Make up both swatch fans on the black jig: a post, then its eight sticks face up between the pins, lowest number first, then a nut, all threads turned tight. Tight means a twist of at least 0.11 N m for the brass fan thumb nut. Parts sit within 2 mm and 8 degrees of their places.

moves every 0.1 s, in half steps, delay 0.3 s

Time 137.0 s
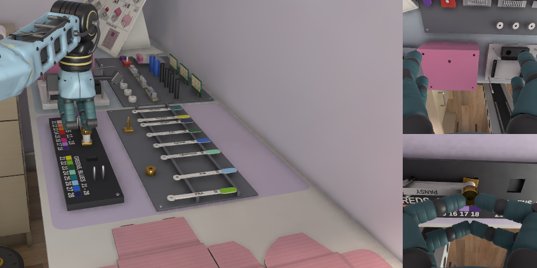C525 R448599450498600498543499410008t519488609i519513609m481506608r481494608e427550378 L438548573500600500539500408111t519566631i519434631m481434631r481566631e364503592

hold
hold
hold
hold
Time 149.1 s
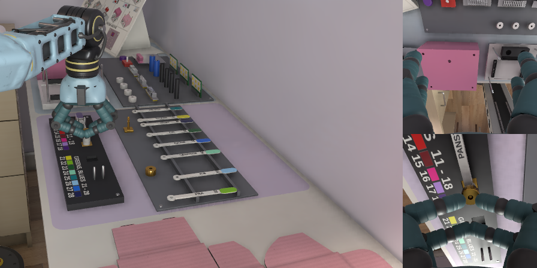C525 R453600447500600500599500511009t519488609i519513609m481505607r481495606e428544374 L438547573500600500539500408111t519566631i519434631m481434631r481566631e364503592

R492502501500540500500
R493502499500530500500
R494502501
R496502499499510502500
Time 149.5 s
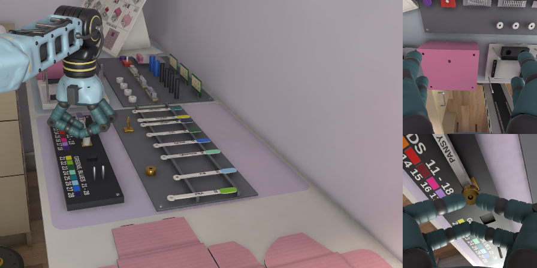C525 R452600447500600500599500486009t519488609i519513609m481505607r481495606e427545374 L438547573500600500539500408111t519566631i519434631m481434631r481566631e364503592

hold
hold
hold
R497502500500506500500
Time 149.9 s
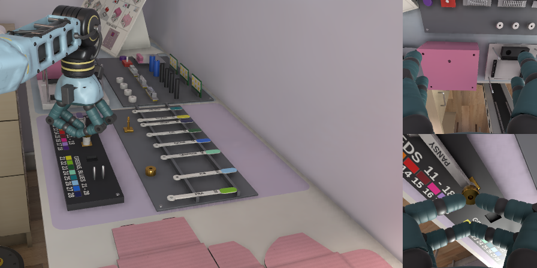C525 R451600447500600500597500476009t519488609i519513609m481505607r481495606e427546374 L438547572500600500539500408111t519566631i519434631m481434631r481566631e364503592

R496502499500514500500i500483486r500511491
R494502501500524500500
R493502502500534500500
R492502504500542500500
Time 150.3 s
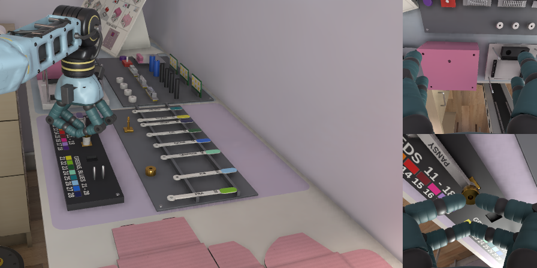C525 R451600447500600500596500474009t519488609i519513609m481505607r481495606e427546374 L438547572500600500539500408111t519566631i519434631m481434631r481566631e364503592

R492502504500548500500
R491502505500552500500
R491502505500552500500e501508506
R491502505500550500500
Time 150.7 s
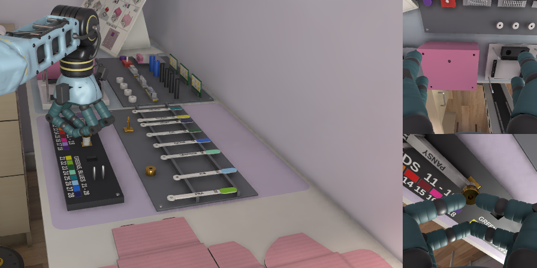C525 R450600448500600500589500455009t519488609i519513609m481505607r481495606e426547375 L437547572500600500539500408111t519566631i519434631m481434631r481566631e364503592

R493502505499544502500
R493502505499536502500
R495502503499528502500
R496502502500518500500
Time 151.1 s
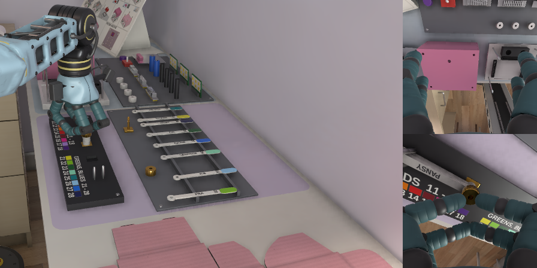C525 R449600448501600500575500433009t519489609i519513609m481505607r481495606e426548375 L438547572500600500539500408111t519566631i519434631m481434631r481566631e364503592

hold
hold
hold
hold
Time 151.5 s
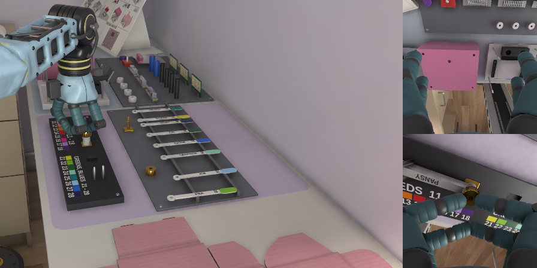C525 R449600449500600500566500425008t519489609i519513609m481505607r481495606e426549376 L438547573500600500539500408111t519566631i519434631m481434631r481566631e364503592

R496502499500506500500t500511492i500482486m500488490
R496502499500510500500i500482485r500511490
R497502500500512500500
R496502502499514502500
R496502502499516502500
R496502502500518500500
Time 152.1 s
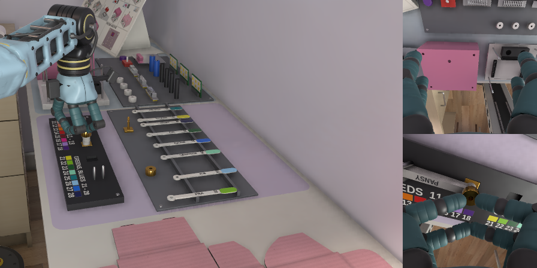C525 R449600449501600500564500423008t519489609i519513609m481505607r481495606e426549376 L438547573500600500539500408111t519566631i519434631m481434631r481566631e364503592

R496502502500518500500
R496502502500518500500
R496502502499516502500
R496502502499516502500
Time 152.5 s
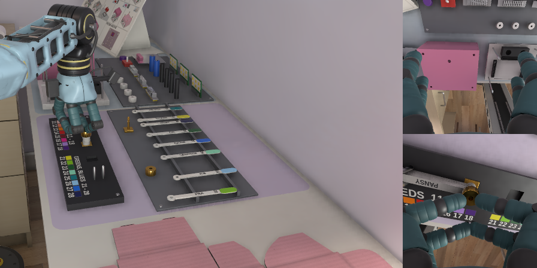C525 R449600449501600500557500418008t519489609i519513609m481505607r481495606e426550376 L438547572500600500539500408111t519566631i519434631m481434631r481566631e364503592

R496502502500516500500
R496502502500518500500
R496502502502518501500
R498500499500496500500
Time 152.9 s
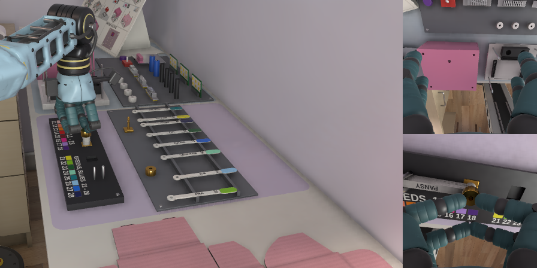C525 R448600450501600500550500413008t519489609i519513609m481505607r481495606e426551377 L438547573500600500539500408111t519566631i519434631m481434631r481566631e364503592

hold
hold
hold
hold
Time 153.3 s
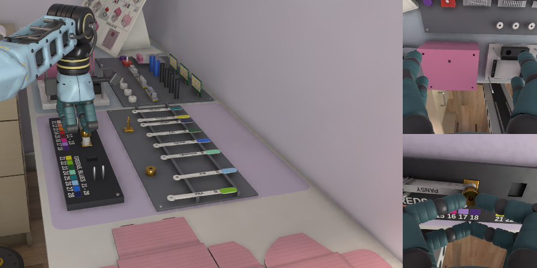C525 R448600450501600500547500412008t519489609i519513609m481505607r481495606e426551377 L438547573500600500539500408111t519566631i519434631m481434631r481566631e364503592

Rt500506496i500490493m500494495r500506495
R498498499499500502500t500501500i500501500m500501500r500501500
Rt500498500i500502500m500502500r500498500
R500496500499498502500t500495500i500505500m500504500r500496500
R506488505500488500500t500491500i500508500m500510500r500489500
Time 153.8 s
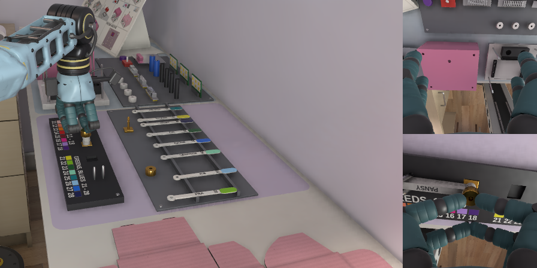C525 R448600450501600500549500413008t519489609i519513609m481505607r481495606e426551377 L438547573500600500539500408111t519566631i519434631m481434631r481566631e364503592

R514478514500472500500t500494500i500504500m500510501r500489501
R533478529500440500500m500508501r500491502
R552480547500410500500m500505501
R571488561502380501500
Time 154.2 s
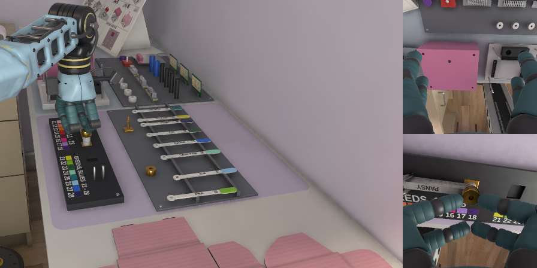C525 R449599450500600499552500415020t519483609i519519609m481512607r481488607e427551378 L438547572500600500539500408111t519566631i519434631m481434631r481566631e364503592

R579494570502362501500t500505500i500495500m500497501r500504501
R583500573500358500500t500503498i500495497m500496498r500504498
R578506569501364498500t500504500i500496500m500496501r500504501
R565514556501386498500t500504498i500494497m500494497r500506497
